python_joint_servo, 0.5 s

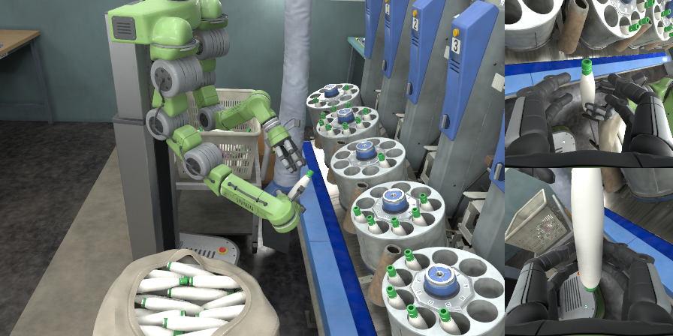R joints 26 -18 62 38 113 -139 64, 434 -144 751, 2 90 -44, 86 -24 -44, 33, tips 18 -24 146, 18 25 146, -18 26 146, -18 -23 145. L joints -40 -27 47 105 147 94 -78, 451 -88 871, 61 -40 -68, -14 -90 41, 54, tips 18 35 147, 18 -35 146, -18 -34 146, -18 35 146. Torso joints 607. Base. Camera 464 -1323 1566, -12 86 -50, 99 15 3
right.servo_j([0.457, -0.316, 1.086, 0.669, 1.964, -2.428, 1.122])
right.gripper.move(0.033)
right.move_thumb(0.018, -0.024, 0.146)
right.move_index(0.018, 0.025, 0.146)
right.move_middle(-0.018, 0.026, 0.146)
right.move_ring(-0.018, -0.023, 0.145)
left.servo_j([-0.702, -0.479, 0.825, 1.835, 2.566, 1.632, -1.367])
left.gripper.move(0.054)
left.move_thumb(0.018, 0.035, 0.147)
left.move_index(0.018, -0.035, 0.146)
left.move_middle(-0.018, -0.034, 0.146)
left.move_ring(-0.018, 0.035, 0.146)
torso.move(0.607)
base.move(0.000, 0.000, 0.000)

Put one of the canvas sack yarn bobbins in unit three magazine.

right.servo_j([0.457, -0.318, 1.088, 0.669, 1.965, -2.429, 1.123])
right.gripper.move(0.018)
right.move_thumb(0.018, -0.010, 0.141)
right.move_index(0.018, 0.002, 0.137)
right.move_middle(-0.018, 0.002, 0.138)
right.move_ring(-0.018, 0.001, 0.136)
left.servo_j([-0.678, -0.371, 0.728, 1.715, 2.635, 1.479, -1.275])
left.gripper.move(0.018)
left.move_thumb(0.018, 0.014, 0.147)
left.move_index(0.018, -0.016, 0.146)
left.move_middle(-0.018, -0.014, 0.146)
left.move_ring(-0.018, 0.016, 0.146)
